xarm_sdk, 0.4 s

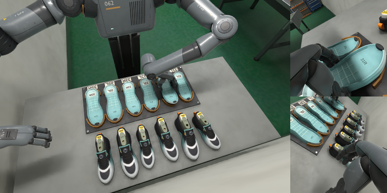R 514 -465 233, -1 -14 -99, 9 99 -14, 73, tips 17 2 123, 28 91 125, 6 91 125, -17 91 121. L 335 160 54, 21 -1 -98, -2 -100 1, 56, tips 17 -10 124, 27 -83 125, 6 -82 124, -16 -85 121. Base. Camera 755 -109 796, -47 15 -87, 29 96 1
right.set_servo_cartesian([513.8, -465.0, 233.2, -171.9, 0.0, 175.0])
right.set_gripper_position(645)
right.move_thumb(17.1, 1.7, 123.5)
right.move_index(27.6, 91.1, 124.8)
right.move_middle(5.6, 91.1, 124.7)
right.move_ring(-16.6, 91.2, 121.0)
left.set_servo_cartesian([335.3, 159.7, 54.3, 179.7, -12.2, -1.0])
left.set_gripper_position(497)
left.move_thumb(17.2, -10.0, 123.8)
left.move_index(26.9, -83.3, 124.7)
left.move_middle(5.6, -82.0, 124.3)
left.move_ring(-16.0, -84.8, 120.6)
base.move(0.0, 0.0, 0.0)

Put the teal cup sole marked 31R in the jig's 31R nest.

right.set_servo_cartesian([513.7, -464.4, 233.5, -171.8, 0.0, 175.0])
right.set_gripper_position(644)
right.move_thumb(17.0, 2.0, 123.5)
right.move_index(27.6, 91.5, 124.8)
right.move_middle(5.6, 90.4, 124.7)
right.move_ring(-16.9, 91.4, 121.1)
left.set_servo_cartesian([320.0, 160.1, 37.8, 179.6, -10.9, -0.9])
left.set_gripper_position(366)
left.move_thumb(20.5, -46.2, 115.7)
left.move_index(24.9, -61.6, 121.6)
left.move_middle(5.6, -70.5, 121.6)
left.move_ring(-16.0, -80.2, 120.3)
